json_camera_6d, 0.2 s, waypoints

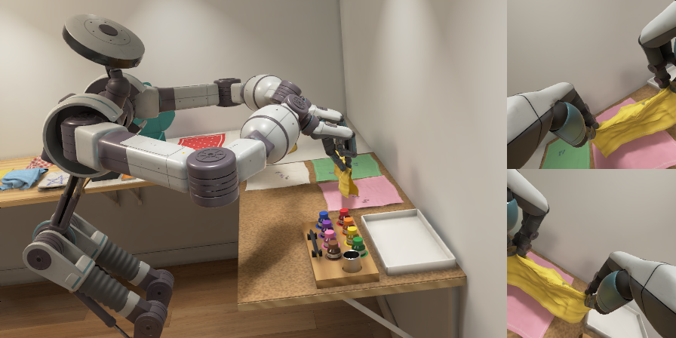R 291 -14 1622, 32 89 33, 95 -30 -9, 0, tips 22 47 154, 30 65 156, 8 55 79. L 292 -81 1803, 31 89 32, -95 30 8, 0, tips 17 -49 152, 30 -60 154, 6 -68 153. Base. Camera 759, -13 -93 -34
{"right": {"position": [0.291, -0.014, 1.622], "rotation": [-0.019, -0.340, 0.940, 0.948, -0.304, -0.091], "gripper": 0.000, "thumb": [0.022, 0.047, 0.154], "index": [0.030, 0.065, 0.156], "middle": [0.008, 0.055, 0.079]}, "left": {"position": [0.292, -0.081, 1.803], "rotation": [0.031, 0.332, -0.943, -0.950, 0.304, 0.076], "gripper": 0.000, "thumb": [0.017, -0.049, 0.152], "index": [0.030, -0.060, 0.154], "middle": [0.006, -0.068, 0.153]}, "base": [0.000, 0.000, 0.000]}

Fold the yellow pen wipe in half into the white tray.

{"right": {"position": [0.325, -0.013, 1.604], "rotation": [-0.027, -0.342, 0.939, 0.931, -0.352, -0.101], "gripper": 0.000, "thumb": [0.024, 0.067, 0.147], "index": [0.029, 0.045, 0.148], "middle": [0.008, 0.055, 0.079]}, "left": {"position": [0.324, -0.078, 1.785], "rotation": [0.039, 0.332, -0.942, -0.934, 0.348, 0.084], "gripper": 0.000, "thumb": [0.023, -0.064, 0.147], "index": [0.029, -0.049, 0.149], "middle": [0.006, -0.065, 0.152]}, "base": [0.000, 0.000, 0.000]}
